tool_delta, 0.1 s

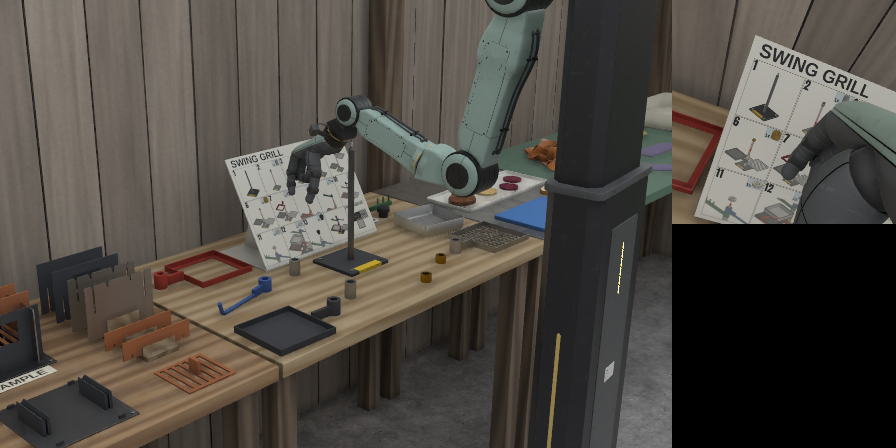R -86 688 2204, -19 97 -14, -58 0 82, 38, tips 20 17 149, 20 95 150, 8 53 90, -13 49 80. Base. Camera 887, 0 33 94, 100 0 0

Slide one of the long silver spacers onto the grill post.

R505482549498512504501t500499500i500500500m500500500r500500500 B500500500
